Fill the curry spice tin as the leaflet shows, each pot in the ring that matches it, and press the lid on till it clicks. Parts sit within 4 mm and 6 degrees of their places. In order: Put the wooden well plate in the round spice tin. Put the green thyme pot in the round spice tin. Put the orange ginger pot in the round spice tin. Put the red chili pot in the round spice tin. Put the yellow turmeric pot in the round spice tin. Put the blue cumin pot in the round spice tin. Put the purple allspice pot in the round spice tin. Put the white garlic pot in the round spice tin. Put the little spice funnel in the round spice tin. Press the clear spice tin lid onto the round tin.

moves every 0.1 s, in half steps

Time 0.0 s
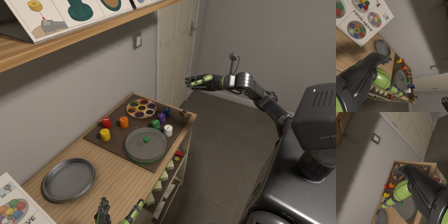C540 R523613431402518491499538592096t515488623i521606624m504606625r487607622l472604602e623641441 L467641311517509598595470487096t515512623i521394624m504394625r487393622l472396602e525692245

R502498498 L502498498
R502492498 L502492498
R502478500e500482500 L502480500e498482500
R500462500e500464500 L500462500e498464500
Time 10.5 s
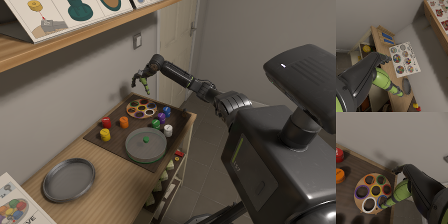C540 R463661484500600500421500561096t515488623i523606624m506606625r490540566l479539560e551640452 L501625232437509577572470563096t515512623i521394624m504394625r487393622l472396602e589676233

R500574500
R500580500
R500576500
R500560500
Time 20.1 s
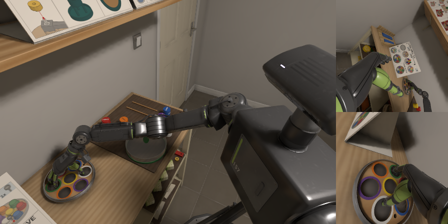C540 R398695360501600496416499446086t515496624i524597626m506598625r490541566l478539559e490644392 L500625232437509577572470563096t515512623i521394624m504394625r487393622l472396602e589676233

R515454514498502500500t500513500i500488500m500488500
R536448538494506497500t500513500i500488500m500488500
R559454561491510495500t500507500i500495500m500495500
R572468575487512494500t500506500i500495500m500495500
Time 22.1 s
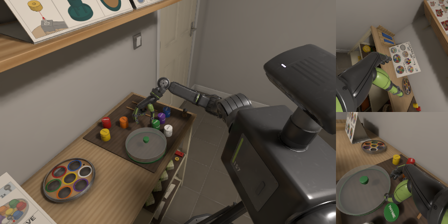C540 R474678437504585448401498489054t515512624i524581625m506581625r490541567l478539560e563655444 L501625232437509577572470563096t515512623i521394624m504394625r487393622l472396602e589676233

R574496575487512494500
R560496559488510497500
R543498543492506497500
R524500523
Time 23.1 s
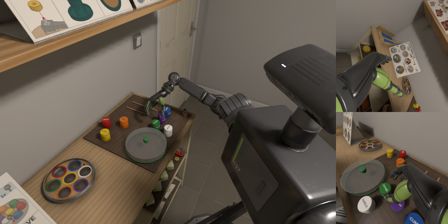C540 R486677449503581441400500495054t515512624i524581625m506581625r490541567l478539560e570655443 L501625232437509577572470563096t515512623i521394624m504394625r487393622l472396602e589676233

R498500498
hold
hold
R500498498
hold
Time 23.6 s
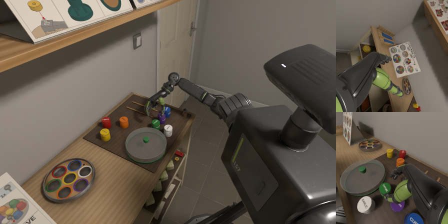C540 R486677449503581441400500495054t515512624i524581625m506581625r490541567l478539560e570655443 L501625232437509577572470563096t515512623i521394624m504394625r487393622l472396602e589676233

R501510490
R502528478
R503542474
R500546478
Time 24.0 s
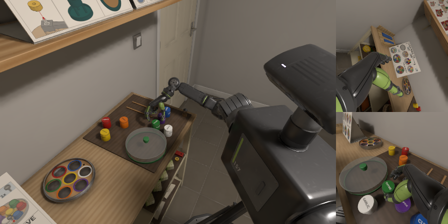C540 R486684445503581441400500495054t515512624i524581625m506581625r490541567l478539560e572658440 L501625232437509577572470563096t515512623i521394624m504394625r487393622l472396602e589676233

R500534484
R501514492
hold
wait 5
Rt500505500i500495500m500490500
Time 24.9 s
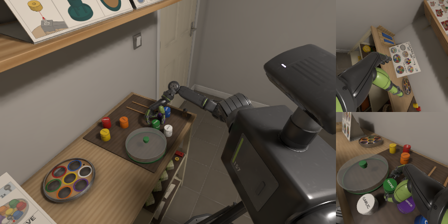C540 R486688444503581441400500495054t515512624i524581625m506581625r490541567l478539560e572660438 L501625232437509577572470563096t515512623i521394624m504394625r487393622l472396602e589676233

hold
Rt500505500i500495500m500495500
Rt500504500i500495500
Rt500499500i500495500
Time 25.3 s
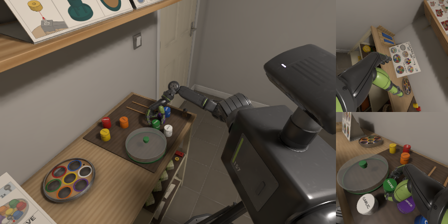C540 R486688444503581441400500495044t515516624i524575625m506575626r490541567l478539560e572659439 L501625232437509577572470563096t515512623i521394624m504394625r487393622l472396602e589676233

Rt500505500i500498500m500495499r500500499l501500499
Rt501512498i499496499m500492498r500500497l501500497
Rt501518497i499494499m500490498
R500484498r500500497
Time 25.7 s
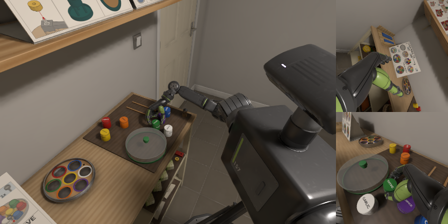C540 R486688444503581441400500495040t515518624i523573625m507573625r490541564l479539558e572659439 L501625232437509577572470563096t515512623i521394624m504394625r487393622l472396602e589676233

R498462498t501518497i499492499m499489498r500500497l501500497
R491438491500502500500t501517497m499489497e500480516
R478420477500506500500r500500497e494476519
R462418463500508500500i500492498r500500497l500500498
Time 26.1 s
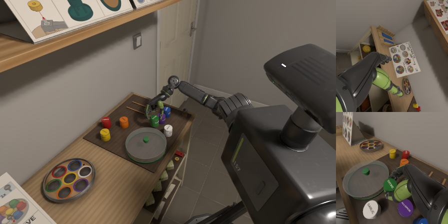C540 R484676442502581441400500497040t515518624i523573626m506573626r490540561l479539555e572656441 L501625232437509577572470563096t515512623i521394624m504394625r487393622l472396602e589676233

R446432448500510500500
R433454436500514500500r500501497l500500498
R425472431500516500500
R423486431500516500500
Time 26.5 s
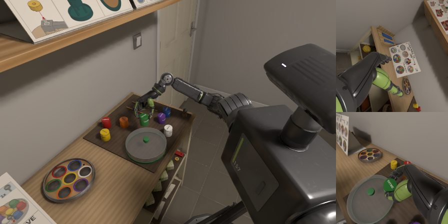C540 R470665429496581442400501507039t515518624i524572625m506573626r490541558l479539553e565653445 L501625232437509577572470563096t515512623i521394624m504394625r487393622l472396602e589676233

R424496429500516502500m500490497r500501498l500501499
R426504429500516502500
R426508429498516502500
R423512431498516502500
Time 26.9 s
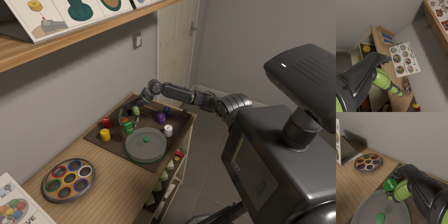C540 R453666413490581442402500518039t515518624i524572625m506573626r490542556l478540552e553651446 L501625232437509577572470563096t515512623i521394624m504394625r487393622l472396602e589676233

R423514431500516500500r499501499l500501499
R423514431500518500500
R423516431500518502500
R425516431500516502500
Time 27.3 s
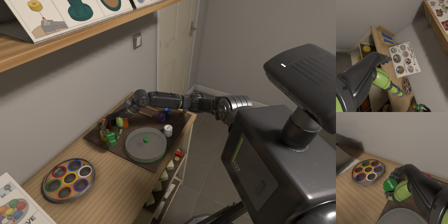C540 R435669398483581444405501530039t515518624i524572625m506573626r489543556l478541551e537651442 L500625232437509577572470563096t515512623i521394624m504394625r487393622l472396602e589676233

R425514431500516502500
R424514429500516500500
R424516429502516500500
R426516429502516500500
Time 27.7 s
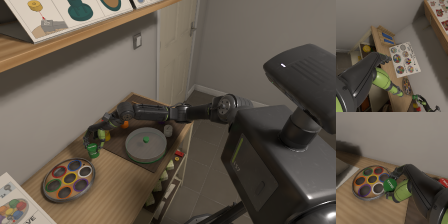C540 R418673383477581446409501541039t515518624i524572625m506573626r489543556l478541551e520658427 L500625232437509577572470563096t515512623i521394624m504394625r487393622l472396602e589676233

R426514427500516502500
R426514427500518502500
R426516429500518500500
R426516429500516500500
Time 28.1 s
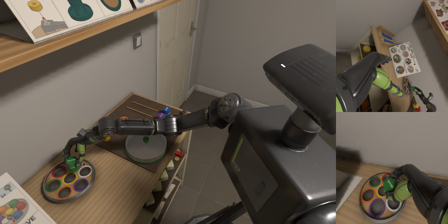C540 R401676367470581449414501552039t515518624i524572625m506573626r489543556l478541551e505659407 L500625232437509577572470563096t515512623i521394624m504394625r487393622l472396602e589676233

R427516429502514500500
R437514436502514500500
R451510450500512500500
R473504471
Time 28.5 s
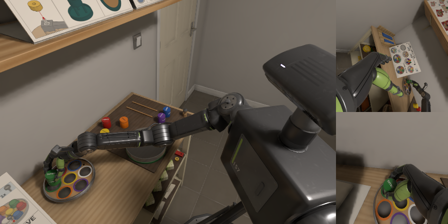C540 R386679354465581453420500560039t515518624i524572625m506573626r489543556l478541551e495653389 L500625231437509577572470563096t515512623i521394624m504394625r487393622l472396602e589676233

R491502489
hold
hold
hold
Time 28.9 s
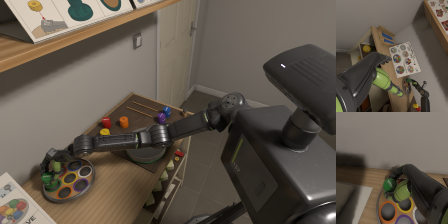C540 R385680353465581453420500560039t515518624i524572625m506573626r489543556l478541551e494652386 L501625232437509577572470563096t515512623i521394624m504394625r487393622l472396602e589676233

R502498498
hold
R504498500
hold
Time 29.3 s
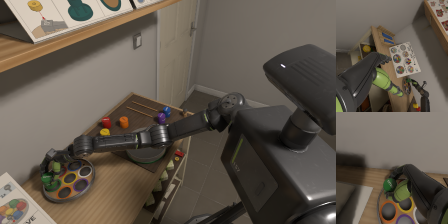C540 R385680352465581453420500560039t515518624i524572625m506573626r489543556l478541551e494652386 L500625231437509577572470563096t515512623i521394624m504394625r487393622l472396602e589676233

hold
hold
R503504506493500507500
R505512509485500512500
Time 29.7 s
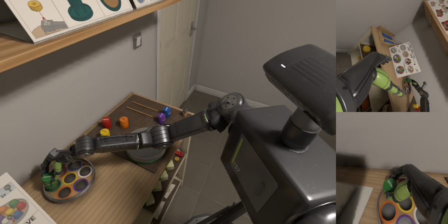C540 R385681353462578450420500560039t515518624i524572625m506573626r489543556l478541551e495653387 L500625231437509577572470563096t515512623i521394624m504394625r487393622l472396602e589676233

R507520511485500512500
R505518509489500511500
R505514507496500504500
R503506506502500496500
